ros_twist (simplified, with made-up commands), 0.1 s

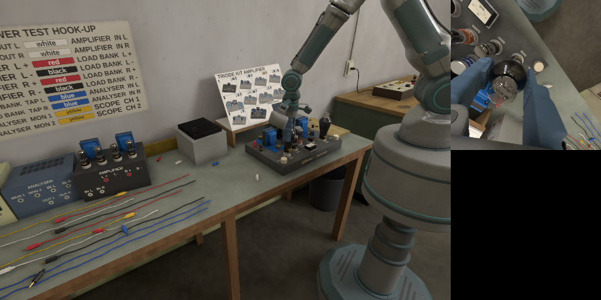R 462 184 141, 1 0 -100, -26 96 0, 58. Base. Camera 31 987 589, 62 -61 -49, -73 -69 -7

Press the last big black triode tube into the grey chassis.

twist: {linear: {x: 0.001, y: -0.001, z: -0.026}, angular: {x: 0.00, y: 0.00, z: 0.00}}
gripper: {position: 0.048}
cmd_vel: {linear: {x: 0.000, y: 0.000}, angular: {z: 0.00}}
